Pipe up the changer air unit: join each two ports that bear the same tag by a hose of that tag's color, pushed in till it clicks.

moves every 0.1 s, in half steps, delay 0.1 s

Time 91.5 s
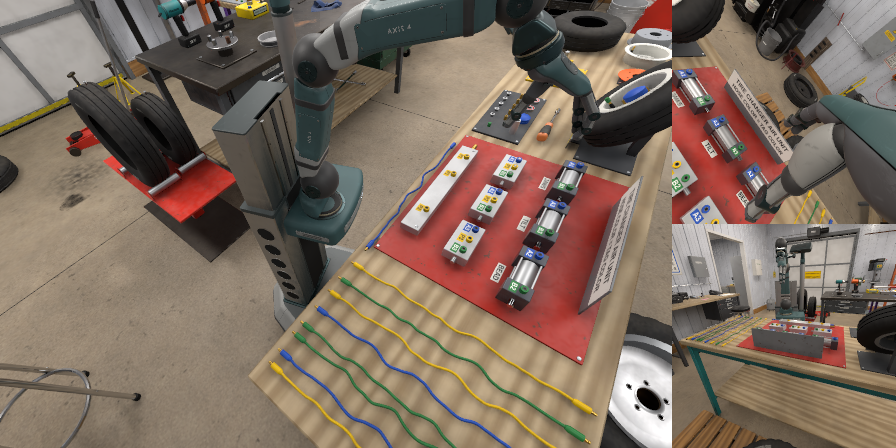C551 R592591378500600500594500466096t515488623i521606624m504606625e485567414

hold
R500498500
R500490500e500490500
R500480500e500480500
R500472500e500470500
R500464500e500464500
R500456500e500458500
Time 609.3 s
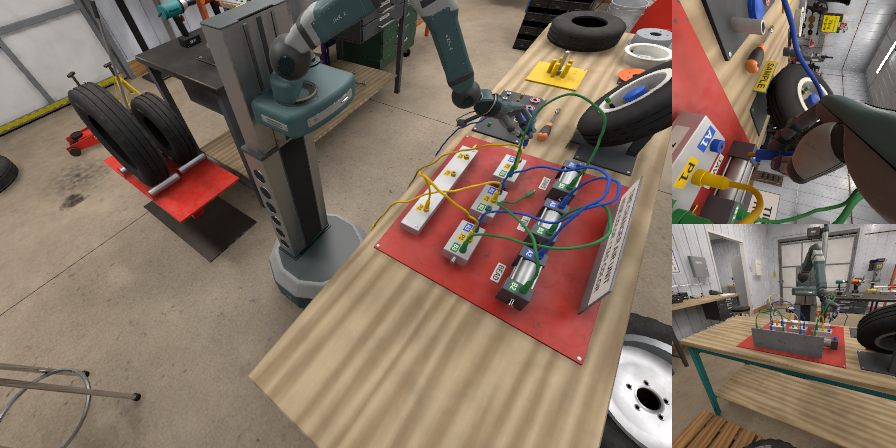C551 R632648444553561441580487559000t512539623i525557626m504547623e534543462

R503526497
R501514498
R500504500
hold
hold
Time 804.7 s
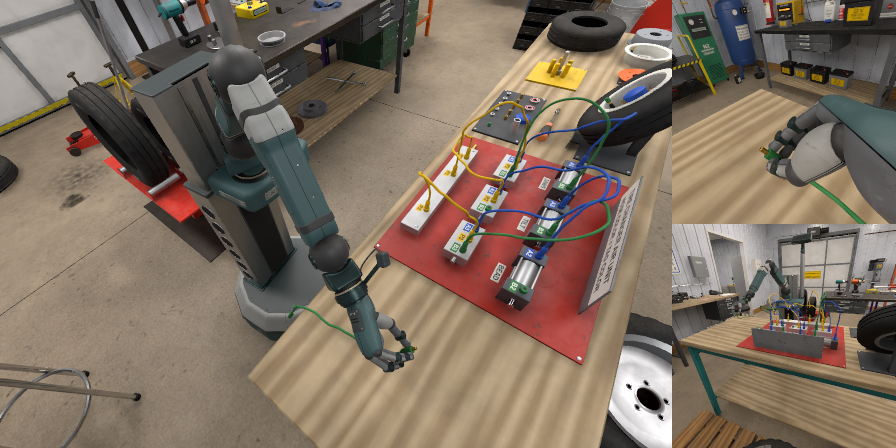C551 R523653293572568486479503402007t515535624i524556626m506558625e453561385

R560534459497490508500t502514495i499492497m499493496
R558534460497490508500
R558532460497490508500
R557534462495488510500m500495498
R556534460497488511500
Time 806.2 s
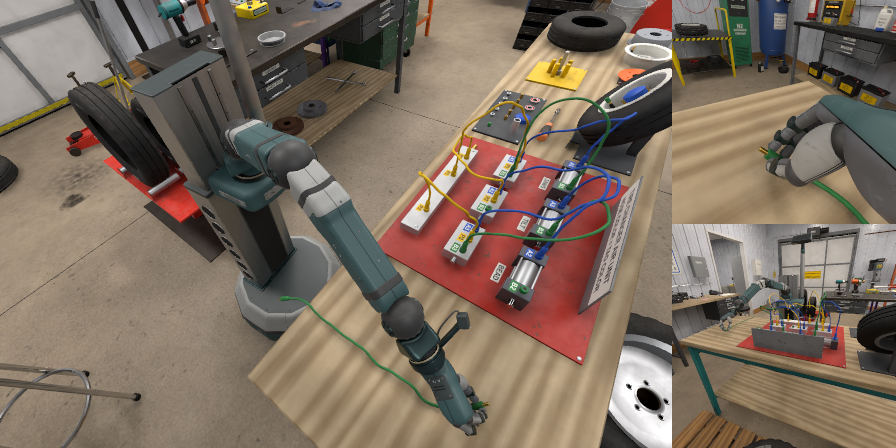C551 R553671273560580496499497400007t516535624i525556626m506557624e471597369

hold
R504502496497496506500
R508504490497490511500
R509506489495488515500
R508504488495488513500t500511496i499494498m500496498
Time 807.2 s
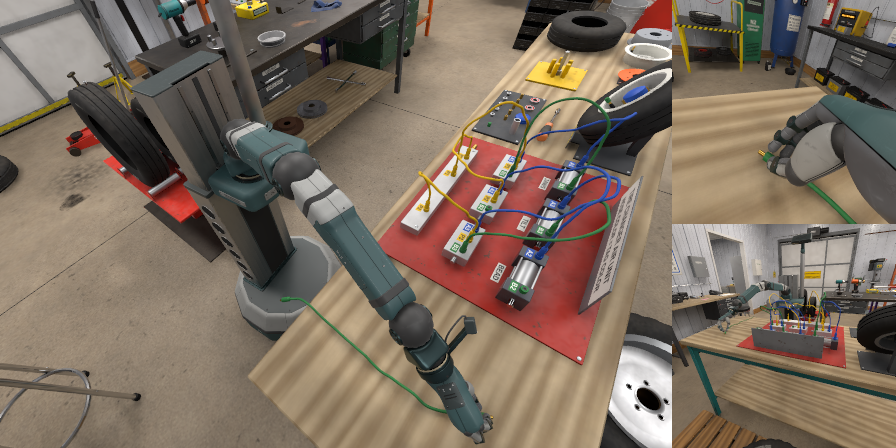C551 R554673271551586498508493401008t516535623i525557626m506559624e472603367

hold
hold
hold
hold
hold
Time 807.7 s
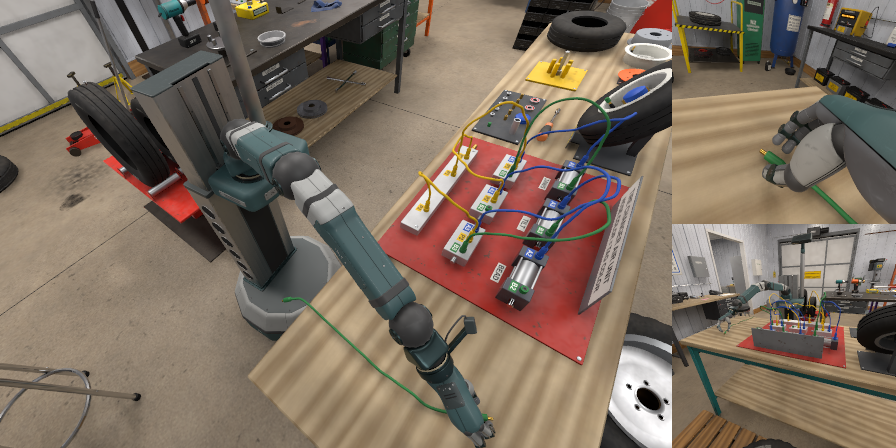C551 R554673271551586498508493401026t516526624i524568626m506567625e472603367

hold
R500494500e500494500
R500482500e500482500
R500466500e500468500
R500456500e500458500
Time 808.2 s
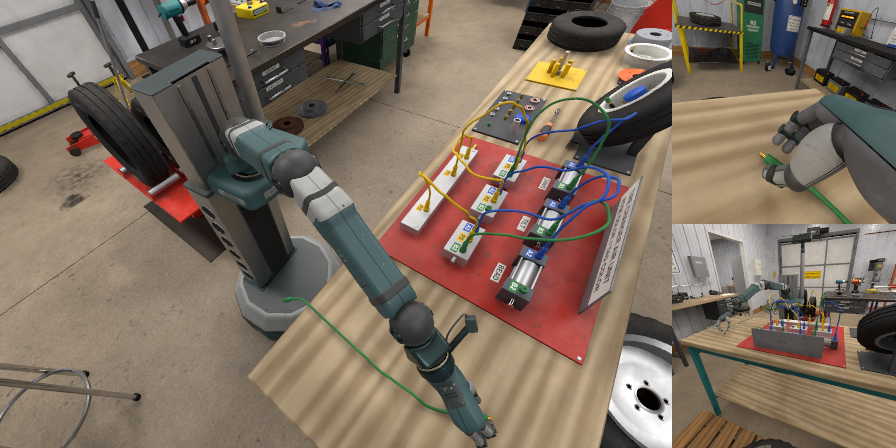C551 R555670271551586498508493401027t516526624i524568626m506567625e472601367

R500446500e499450501
R500448500e499452501
R500454500e500456500
R500458500e500458500
R500458500e500458500
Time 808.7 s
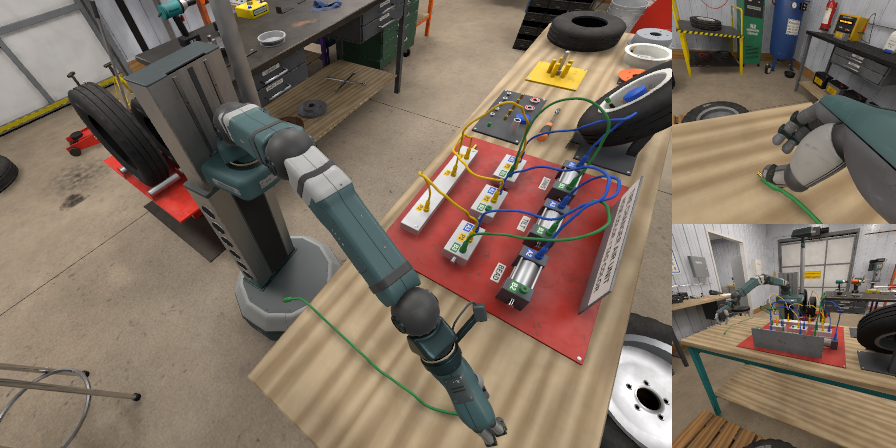C551 R555657271551586498508493401027t516526624i524568626m506567625e472590367

R500460500e500458500
R500456500e500454500
R500454500e500454500
R500454500e500454500
R500456500e500456500
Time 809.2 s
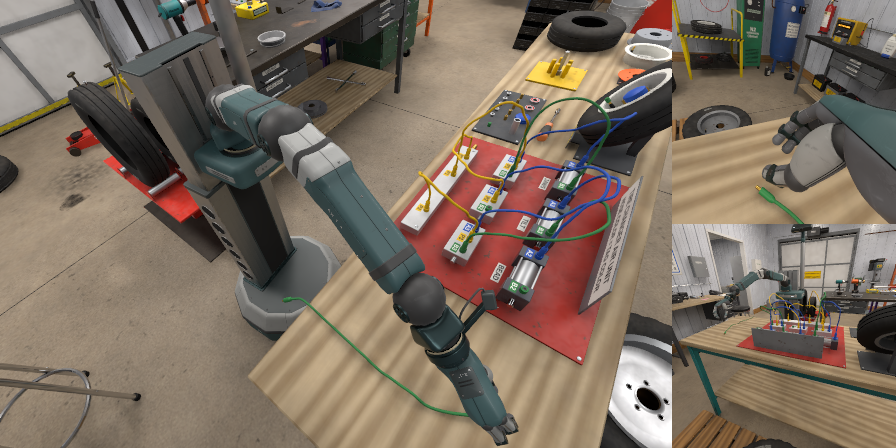C551 R555645271551586498508493401027t516526624i524568626m506567625e472578367

R500456500e500454500
R499460499e500456500
R499470499e501464499
R500484500
hold
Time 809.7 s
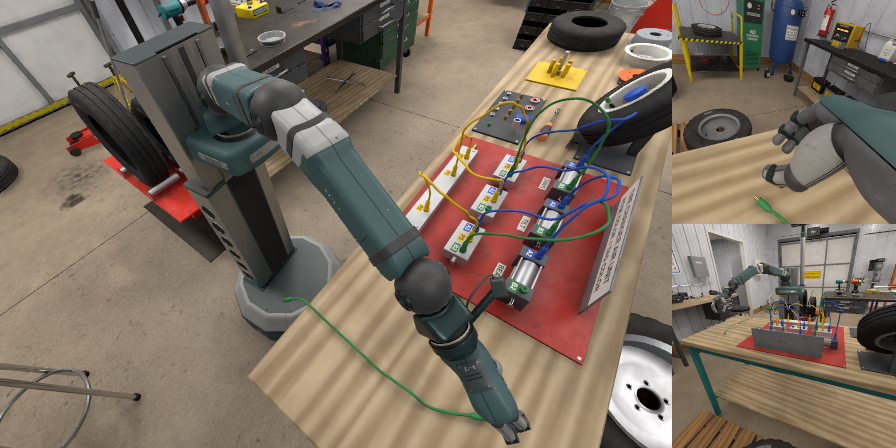C551 R554635271551586498508493401027t516526624i524568626m506567625e472567367

hold
hold
hold
hold
R478500515495494507500
R455502528492488515500
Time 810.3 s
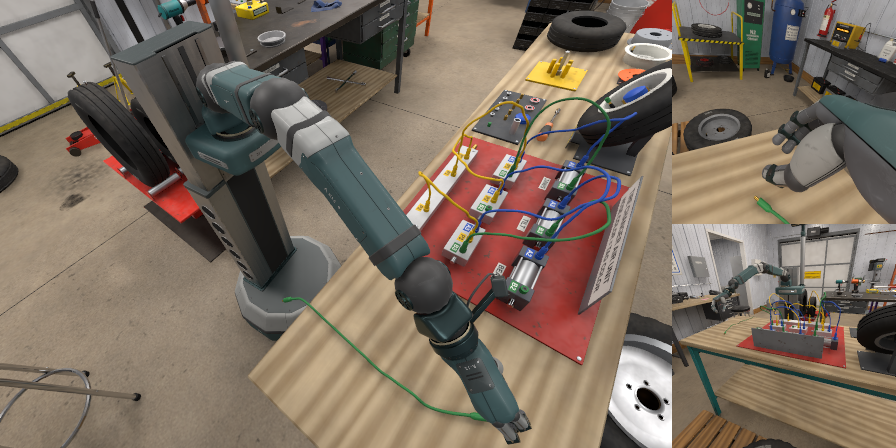C551 R555635271551586498508493401027t516526624i524568626m506567625e472566367

R430500545488480525500
R417502554486474532500
R409504561486472535500
R409504561487472533500
R407504561489472535500
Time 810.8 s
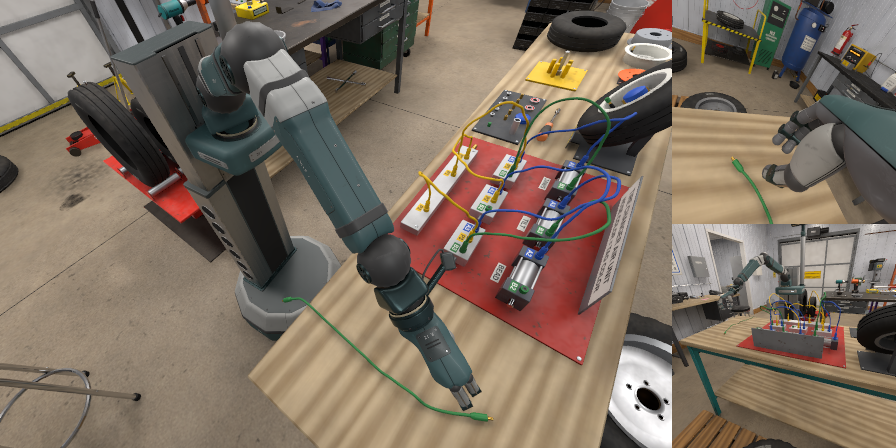C551 R536637282532595495528486405027t516526624i524568626m506567625e465545372

R407506561489472535500
R408508562489470535500
R408506562489470535500
R408506560490470534500
R408508560490472534500
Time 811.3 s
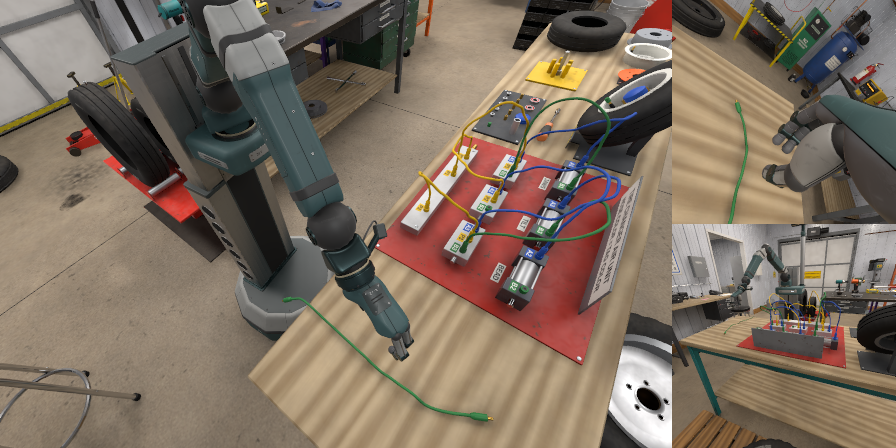C551 R511638298504599488555488418027t516526624i524568626m506567625e455529380

R407508561491470532500
R407510561493470534500
R408512562493466536500
R408516562493462539500
R412520564495456542500
